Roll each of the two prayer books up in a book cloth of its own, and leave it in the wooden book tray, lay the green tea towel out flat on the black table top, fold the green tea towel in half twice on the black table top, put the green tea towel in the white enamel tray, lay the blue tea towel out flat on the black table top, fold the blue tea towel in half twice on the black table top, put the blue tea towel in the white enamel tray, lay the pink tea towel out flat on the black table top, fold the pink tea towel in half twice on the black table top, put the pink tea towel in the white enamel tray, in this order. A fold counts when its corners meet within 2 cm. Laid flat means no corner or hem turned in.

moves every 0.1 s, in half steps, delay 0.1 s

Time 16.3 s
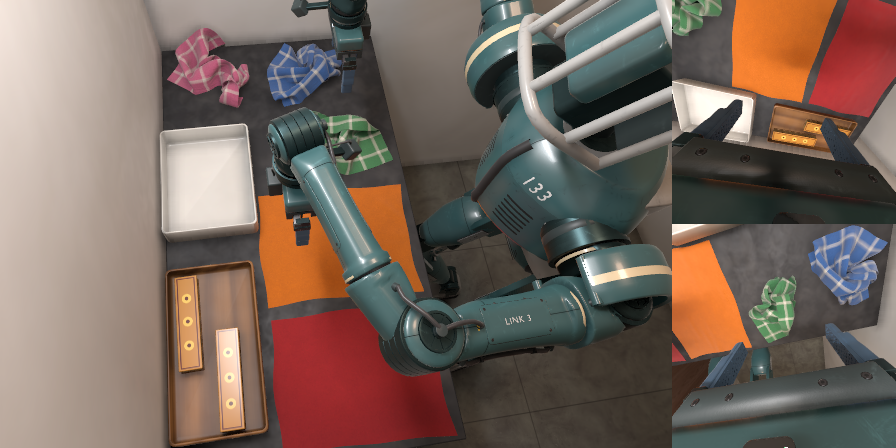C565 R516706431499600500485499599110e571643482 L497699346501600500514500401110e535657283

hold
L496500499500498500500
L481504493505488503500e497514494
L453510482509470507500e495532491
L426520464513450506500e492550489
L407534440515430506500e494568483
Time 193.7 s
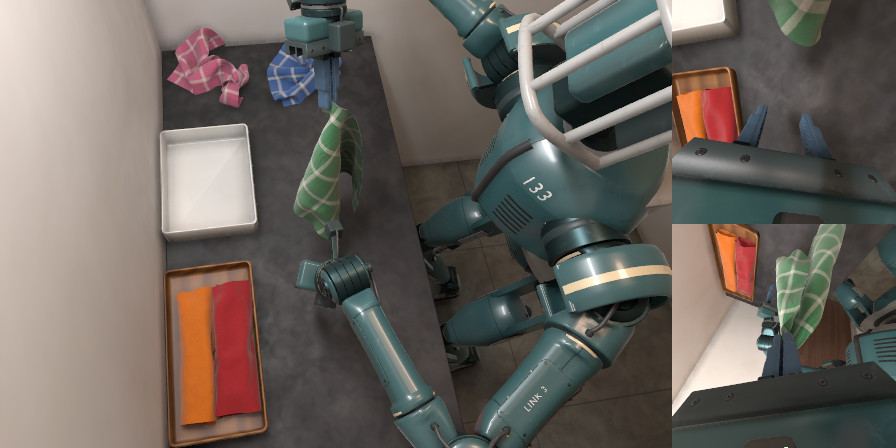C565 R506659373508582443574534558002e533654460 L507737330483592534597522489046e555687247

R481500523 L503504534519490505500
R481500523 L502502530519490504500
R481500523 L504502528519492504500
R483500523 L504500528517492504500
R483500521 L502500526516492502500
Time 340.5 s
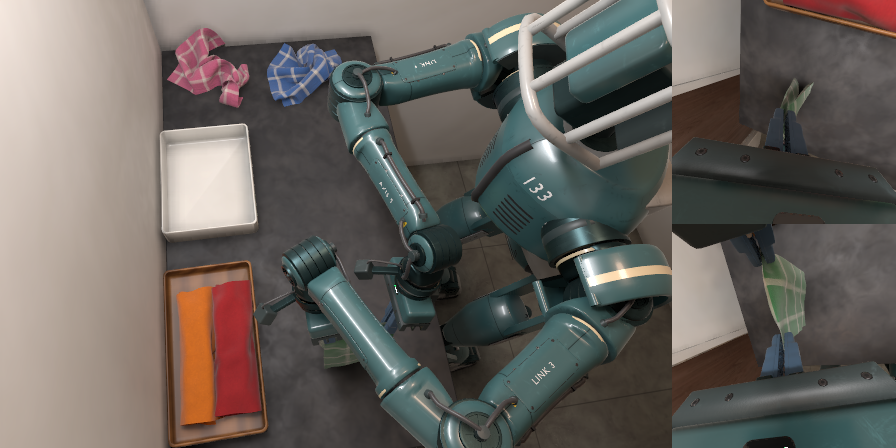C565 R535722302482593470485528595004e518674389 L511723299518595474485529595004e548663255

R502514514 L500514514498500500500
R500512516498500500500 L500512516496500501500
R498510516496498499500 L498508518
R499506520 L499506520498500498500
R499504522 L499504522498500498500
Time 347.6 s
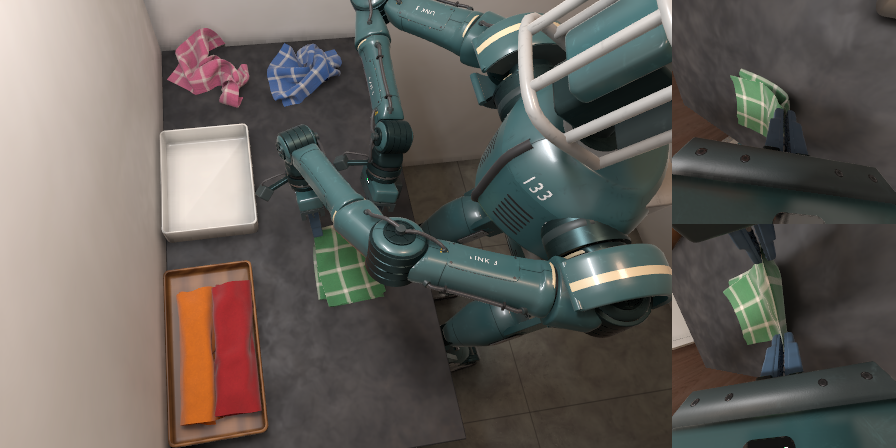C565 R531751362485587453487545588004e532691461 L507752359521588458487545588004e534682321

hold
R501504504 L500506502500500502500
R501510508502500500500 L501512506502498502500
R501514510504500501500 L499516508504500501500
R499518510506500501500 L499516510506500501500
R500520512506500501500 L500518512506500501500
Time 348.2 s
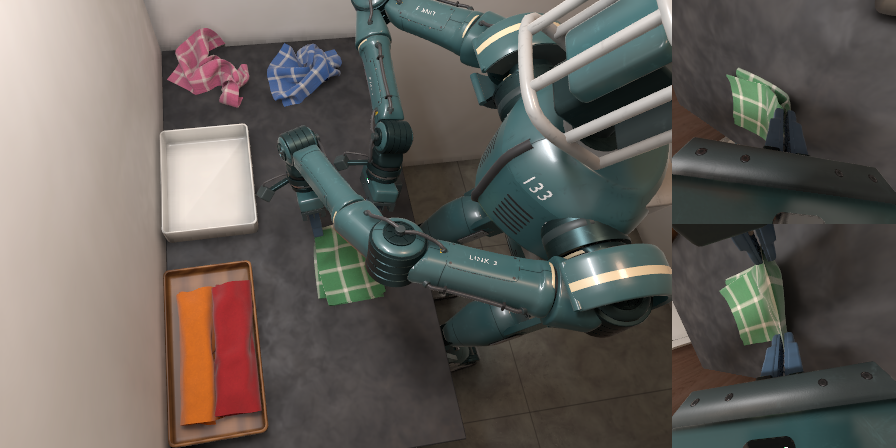C565 R531753364484588456487542590004e532692462 L507755361520590460486542590004e534683321

R502520514508500501500 L500520512506500501500
R502520514508500501500 L500522514508500501500
R500520512506500501500 L500520512508500501500
R500518512506500501500e498498498 L500518512506500501500
R500516512506500501500 L499516510504500501500
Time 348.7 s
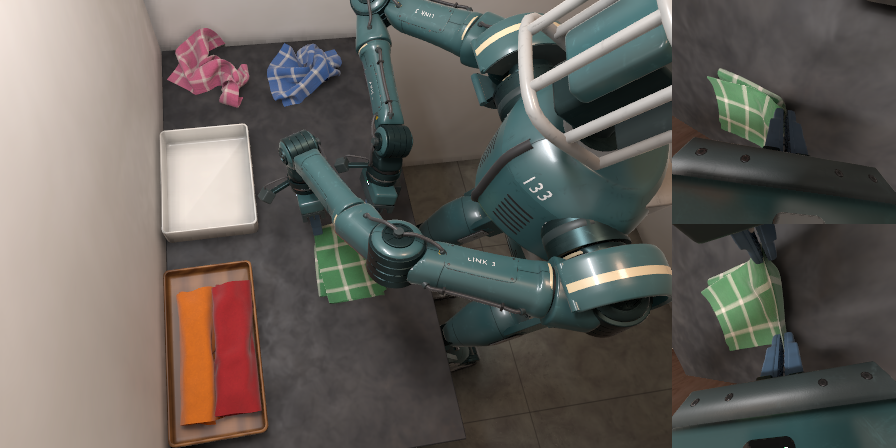C565 R531758367483591461486537592004e532693462 L507760364519592466486537592004e534686322

R499512508 L499512508504500501500
R501508506504500499510 L499508506504500501505
R501504504502500500505
R500502502500500500512 L500500500500500500514
R500500500500500500500 L500498502
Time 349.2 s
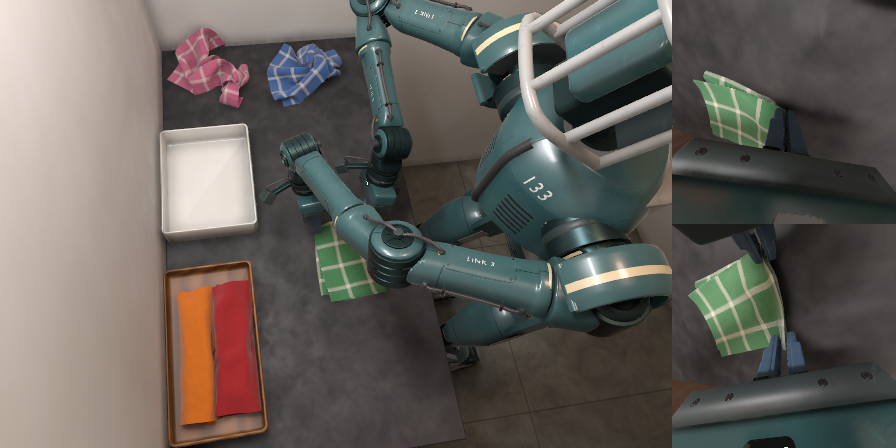C565 R531761369483591463486534593008e532693462 L507762365518593469486534593006e535687322

R500498500 L500498502
hold
hold
hold
hold
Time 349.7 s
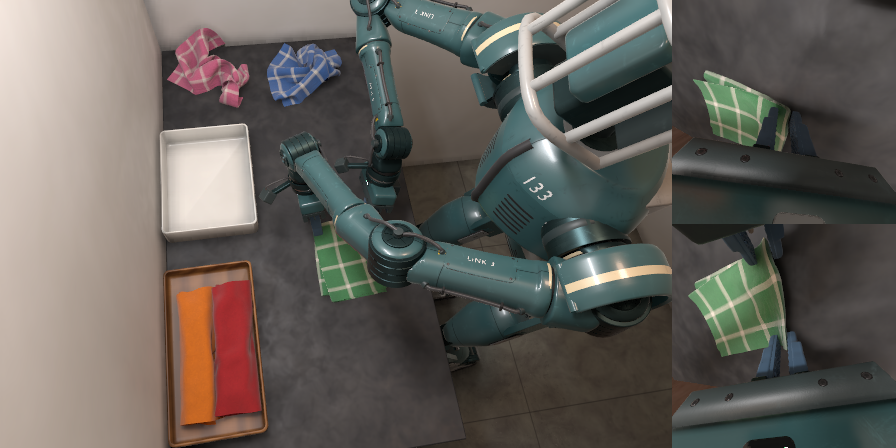C565 R531760369483592464486534593018e532693462 L507762366518593468486534593018e535687322

hold
L500500500500500500503
R501496504502500500500 L498496502
R499492506504500499504 L499492506502500500500
R499488510506500501500 L497488510506500501500
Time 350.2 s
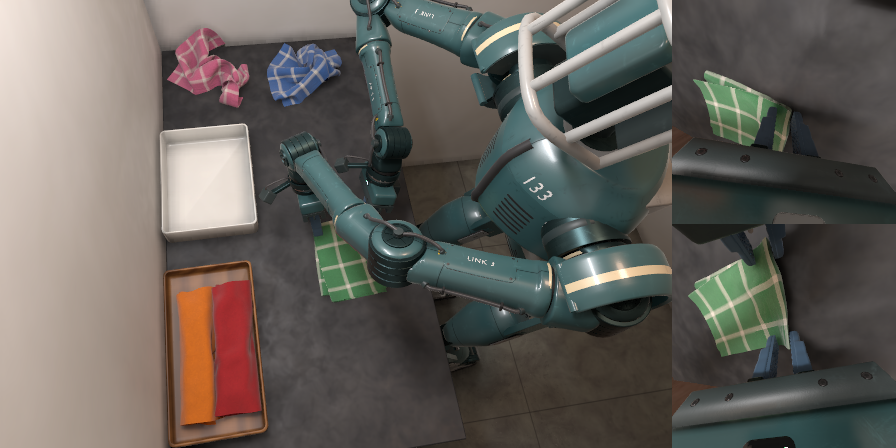C565 R531759370483592465486533593019e532692462 L507761366519593469486534593021e535687323

R500486512506500501504 L498484512508500501500
R500482514508500501500 L496482513510500501500
R500480514510500503500 L496482513510500501503
R501482510510500503500 L495482511510500503500
R501486508510500501500 L497484508510500503500
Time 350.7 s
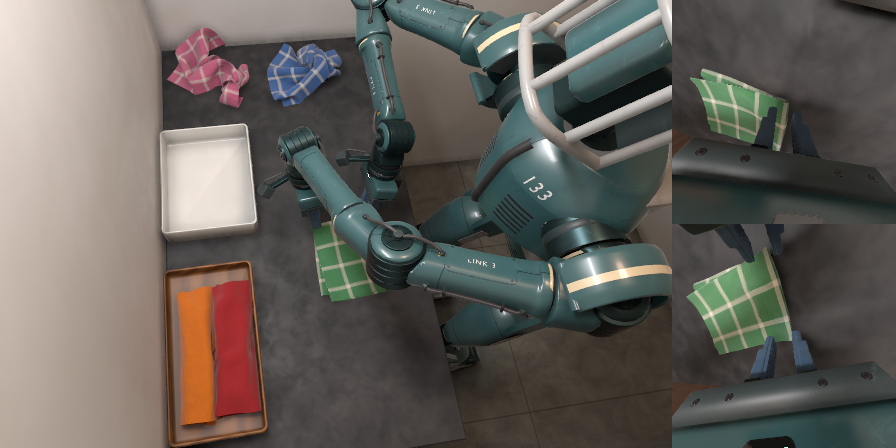C565 R531755373481594472486526595023e531689461 L506757369518596476486526595025e534684320

R505488505510500501500 L495486505510500501500
R506488503510500501500 L492490501508500501500
R509488505510500503500 L488490500508500503500
R511490505510500503500 L486490500511500505500
R515492504510500501500 L484490500511500505500
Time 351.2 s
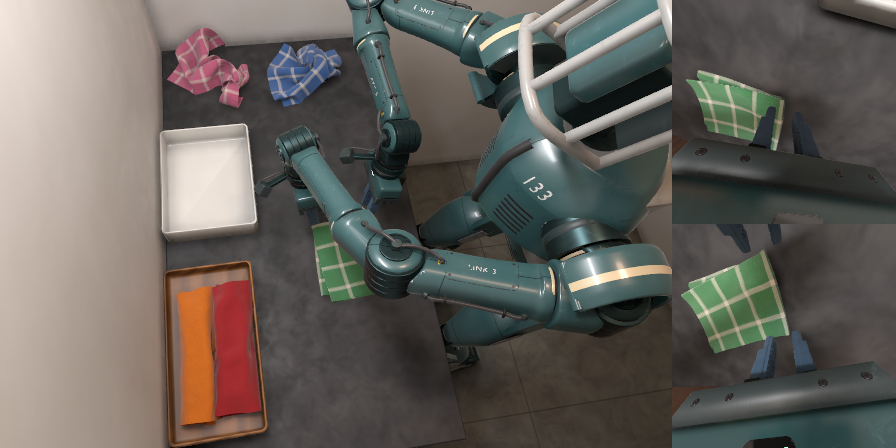C565 R533752375480596482485516598023e528687457 L503753370515598486485516598024e532682315

R516492502510500501500 L484490498508500503500
R514492502508500501500 L486492498508502503500
R513492504506500501500 L488494498506500503500
R510494503506500501500 L488494500506500503500
R508496501 L492496501
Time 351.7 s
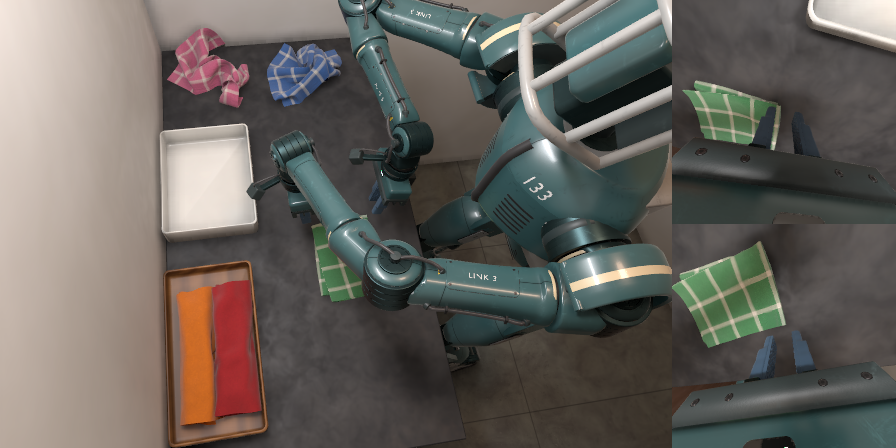C565 R536750376479597488485509599023e524686452 L499751370512599493485509598024e532681311

R504498501502500500500 L496498499502500502500
R502500502502500500500
R500500500 L500500500
hold
L500500498500500500497e501508494
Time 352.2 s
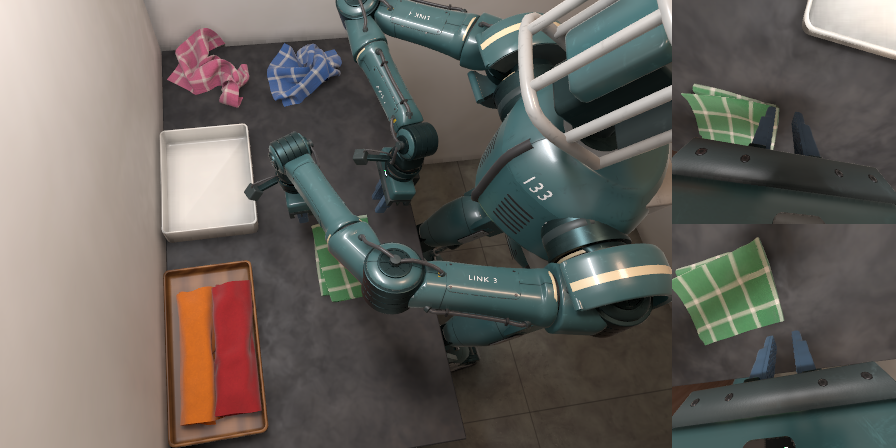C565 R537749376479597490485507599023e524686451 L499751370511599495485507599024e532681310

R498500500 L503502490502500500497
R496500499498500498500 L505502479502500502496
R496500499495498497500 L508500469505500503500
R496500499494498497497 L509500462505500503497
R494500499494498497500 L508502456505500505500
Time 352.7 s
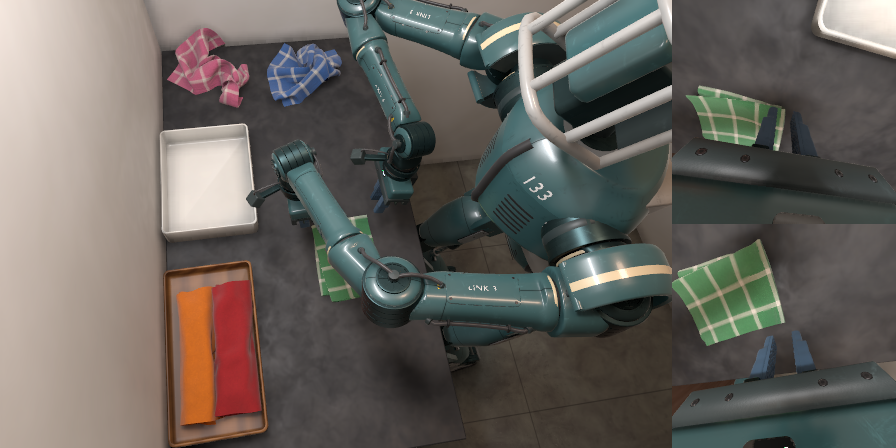C565 R536749376481597488484509598023e525686454 L500751365509600497485504599017e531681300

R492500499495500497500 L510504452507500505497
R492500499495500497500 L511502448506500503500
R490500497494498497496 L511502448506500503497
R490500497494498497500e508492515 L513504450507500505500
R488502500495500495497 L514504452507500505500
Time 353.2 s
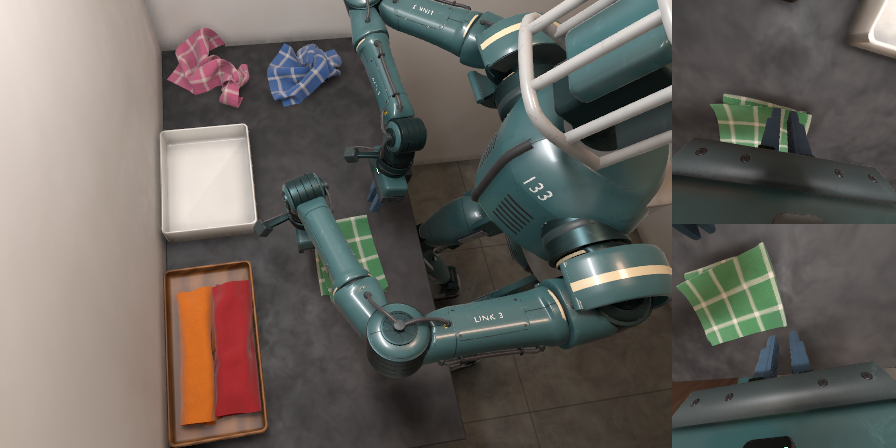C565 R534749375484597482484515597016e528685458 L503752351505600503485498599011e533680282

R486502498495500495500 L510504454505500505500
R481500495493498495500 L510504458505500503497
R477500491493498495500 L509504464505500503500
R470502490495500493496 L508504471504500501500
R466502487495500493500 L507506477504500501500
